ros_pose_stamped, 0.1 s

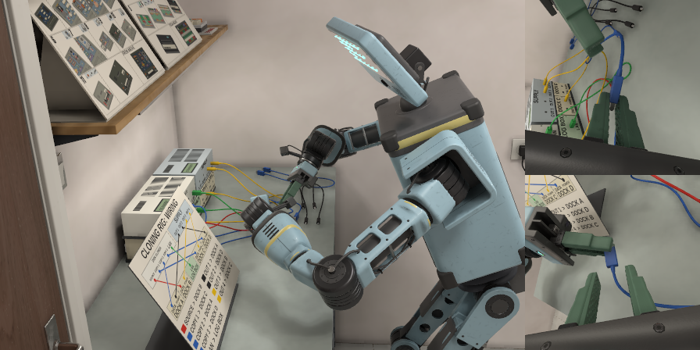R 446 -31 152, 49 61 -62, 36 -79 -50, 31. L 494 19 122, 1 -88 -47, -21 46 -86, 9. Base. Camera 279 1609 900, 13 -92 -37, -99 -12 -5
right_pose: {position: {x: 0.4455, y: -0.0308, z: 0.1522}, orientation: {x: -0.895, y: -0.093, z: -0.307, w: 0.311}}
right_gripper: {position: 0.0312}
left_pose: {position: {x: 0.4942, y: 0.0186, z: 0.1224}, orientation: {x: 0.095, y: -0.853, z: 0.511, w: 0.049}}
left_gripper: {position: 0.0088}
base: {forward: 0.0000, left: 0.0000, turn_left: 0.000}

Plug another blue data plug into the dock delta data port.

right_pose: {position: {x: 0.4502, y: -0.0226, z: 0.1447}, orientation: {x: -0.895, y: -0.089, z: -0.309, w: 0.310}}
left_pose: {position: {x: 0.4942, y: 0.0184, z: 0.1225}, orientation: {x: 0.095, y: -0.853, z: 0.511, w: 0.049}}
left_gripper: {position: 0.0000}
base: {forward: 0.0000, left: 0.0002, turn_left: 0.000}
